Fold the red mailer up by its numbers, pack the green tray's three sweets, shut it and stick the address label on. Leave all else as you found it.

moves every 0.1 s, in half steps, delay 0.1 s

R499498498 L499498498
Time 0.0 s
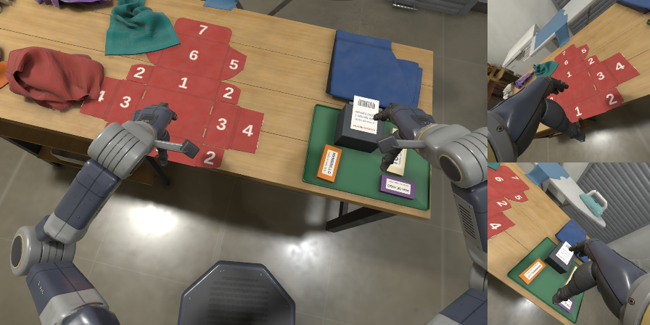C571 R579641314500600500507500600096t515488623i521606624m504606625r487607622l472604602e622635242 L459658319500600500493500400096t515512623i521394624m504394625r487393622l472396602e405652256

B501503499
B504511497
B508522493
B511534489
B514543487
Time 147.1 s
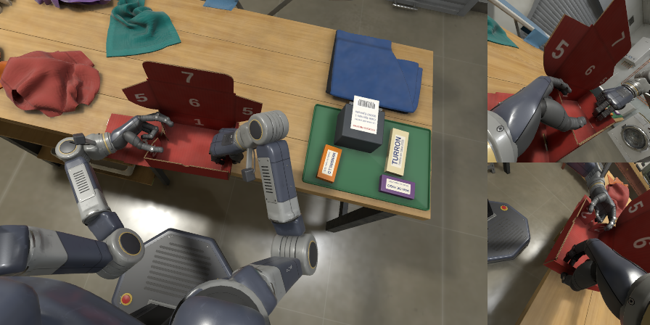C571 R496693319511599499402511518018t515533623i523566625m506566625r490541562l479539557e534675255 L449687333595518475473511404065t528489625i524410626m511409625r490460565l478460558e431681255

R506498499504500522500t501508498m500493498
R506498499504502522500t501509498i500494499m499493498
R505498497504502522500t501510498i500494499m499493498
R504500498502500514500t501511497i499494499m499493498r500500499l500501499 L495520498492500497500
Rt501512496i499493498m500492497 L494518496488500499500
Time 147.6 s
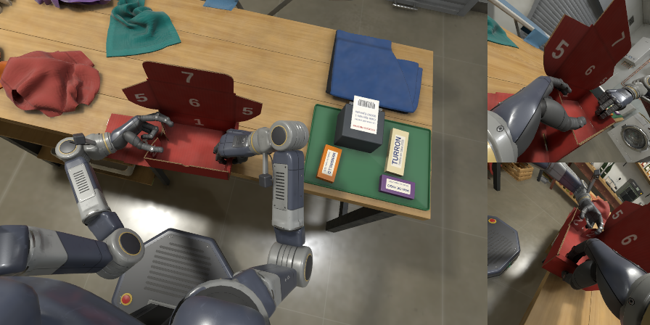C571 R496693319492600502402491518009t515537623i523561625m506561625r490542561l478540555e532678250 L449687333595517475473510404065t527489625i524410626m511409625r490460565l478460558e431681255

Rt501514495i499493498m500492497 L496518495487500500500
Rt502515495i499493498m500492497l501500499 L496518495488500499500
Rt502516494i499493498m500491497r500500499 L497518497
Rt502518493i499492497 L497518497490500498500
Rt502519492i499491497m499490496
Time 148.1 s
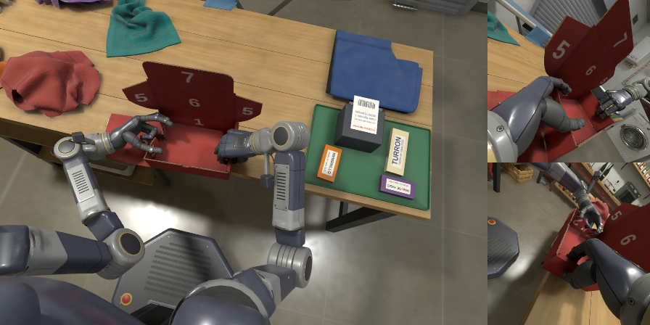C571 R496693319492600502402492518007t515537623i523559624m507560625r490542560l479540554e532678250 L449687332595517475473507404067t524491625i524410626m512408625r490460565l478460558e432681255

Rt502520492i499491497m499490496r500500499l500500499
L497520497493500499500
Rt503522491i499490497m500489495
R498500501t503523490m500489495r500500499
Rt503525489i498490496m499489495l500501499
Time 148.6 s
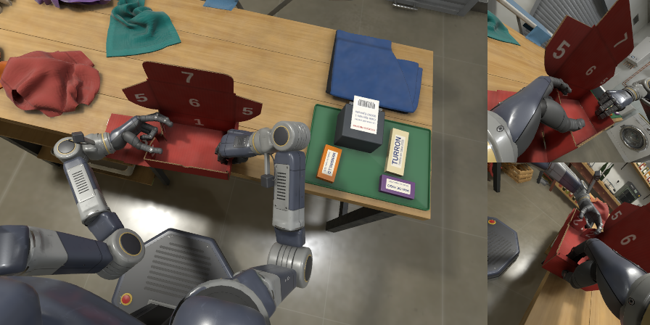C571 R496693319492600502402492518004t516538623i523557624m507557624r490543559l479541553e532678250 L449687332595517475473507404067t524492625i524410626m512408625r490460565l478460558e432681255

R498504501i498489496m499488495r500500498
R497508499499500498500t502523490i498490496m499489495l500501499
R497514499t502520492i499492497m499490496r500500498l500501499
R497520499497498497500t502518493i499493498m499492497
R498526501t501517494i499494498m499493497r500500498l500500499
R498530501497498497500t501515495m500492497
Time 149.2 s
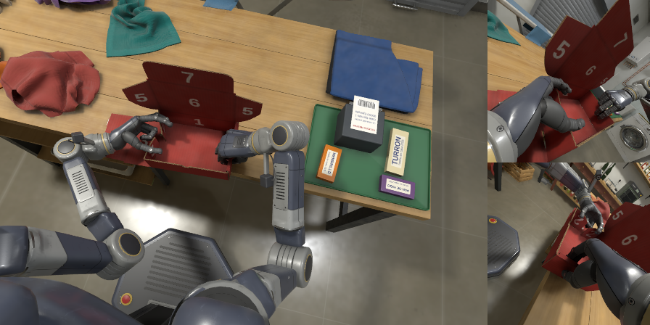C571 R496693319494600502402493517004t516538623i523557624m506557625r490544556l478542552e533678250 L449687332595517475473507404068t523491625i524410626m512408625r490460565l478460558e431681255

R498532501497498497500
Rt501514495i499495498m499493497
R499532498
Rt501514495m499494498
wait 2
R500536500
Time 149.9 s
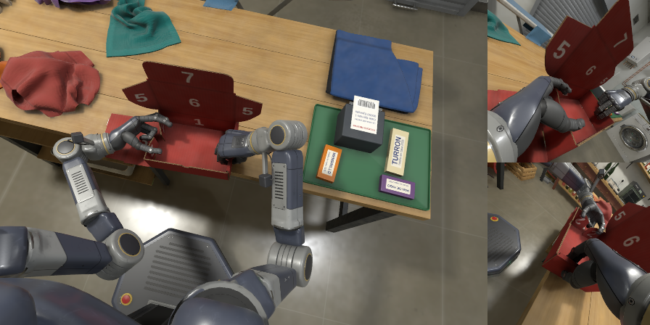C571 R496694319495600503401495515004t516536624i523556624m506556624r490544555l478542551e533678251 L448687332595517475473507404068t524491625i524410626m512408625r490460565l478460558e431681255

R500542500
R502548499
R502552499
hold
R503552497
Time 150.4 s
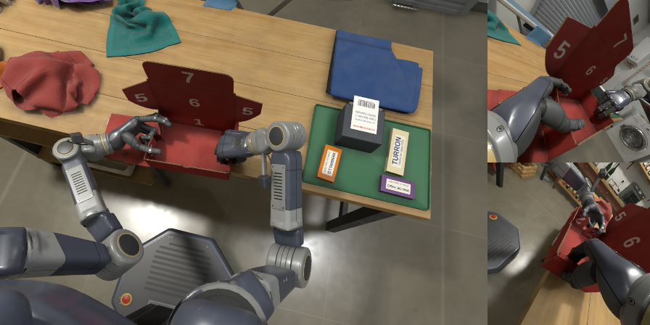C571 R496694319496600505401495515005t517535624i523555623m506554624r490543554l478542551e532678250 L448687332595517475473507404068t523491625i524410626m512407625r490460565l478460558e431681255

Rt500515495m500496498
hold
Ri500498499
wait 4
R503538497488502497500t501525490i498493498m499492496r500500503
R501524497487502491500t503536482i497487495m499487493
R501512497488502488500t503536481m499486492
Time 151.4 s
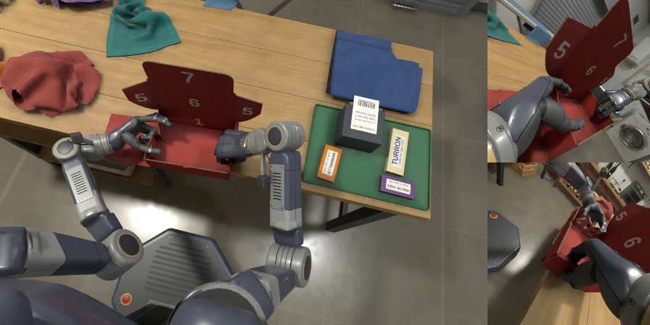C571 R496694319499600503401499515004t516536624i523555624m506555624r490543553l478542551e533677252 L448687332595517475473507404068t524492625i524410626m512407625r490460565l478460558e431681255

R499500498490502487500i498486494
R499498498494502492500t504534482
R499498498498502501500i498485493
R504496498500502515500
R506496499503500525500
